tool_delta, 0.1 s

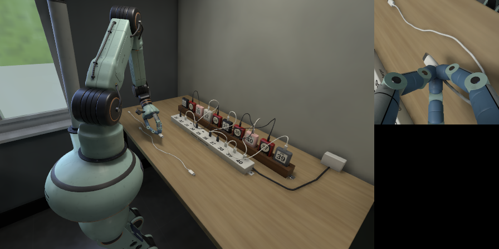R -136 487 813, 44 71 -56, -44 71 56, 0, tips 0 -7 147, 7 3 147, -7 3 147. Base. Camera 556, 2 48 88, 100 -3 0

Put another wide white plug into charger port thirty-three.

R497499498495503505500t500506497i492496496m509496496
